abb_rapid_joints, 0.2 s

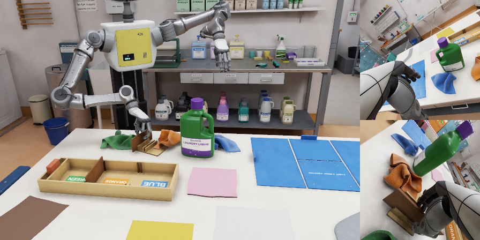R joints 29 43 -64 121 8 -72 43, 539 -139 67, 13 -22 -97, 85 53 0, 32, tips 15 27 134, 26 75 135, 7 75 135, -11 44 71. L joints 88 99 -92 138 66 -48 55, 543 337 364, 0 0 -100, -97 26 0, 104, tips 9 10 133, 25 -112 135, 7 -113 135, -11 -113 131. Torso joints 892. Base. Camera 1878 -572 746, -82 40 -40, 45 89 -4
T_ROB_R: MoveAbsJ [28.9,43.2,-64.2,121.0,8.2,-72.3,42.9], vmax, fine, tool0;
T_ROB_R: g_MoveTo 31.8;
T_ROB_R: Set_thumb [14.6,26.6,134.5];
T_ROB_R: Set_index [25.8,74.6,135.3];
T_ROB_R: Set_middle [7.3,74.6,135.4];
T_ROB_R: Set_ring [-10.9,43.9,70.7];
T_ROB_L: MoveAbsJ [87.7,99.4,-91.6,137.8,65.7,-47.7,55.1], vmax, fine, tool0;
T_ROB_L: g_MoveTo 103.7;
T_ROB_L: Set_thumb [8.8,9.9,133.1];
T_ROB_L: Set_index [24.9,-112.5,134.8];
T_ROB_L: Set_middle [6.5,-112.6,135.3];
T_ROB_L: Set_ring [-11.3,-113.2,131.3];
Set_torso [892.4];
Set_base [0.0,0.0,0.0];

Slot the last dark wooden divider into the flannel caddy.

T_ROB_R: MoveAbsJ [28.9,43.2,-64.1,121.1,8.1,-72.2,42.9], vmax, fine, tool0;
T_ROB_R: g_MoveTo 26.9;
T_ROB_R: Set_thumb [15.6,31.1,134.5];
T_ROB_R: Set_index [25.8,71.6,135.3];
T_ROB_R: Set_middle [6.3,71.1,135.4];
T_ROB_R: Set_ring [-10.9,43.7,70.1];
T_ROB_L: Set_middle [6.5,-112.5,135.3];
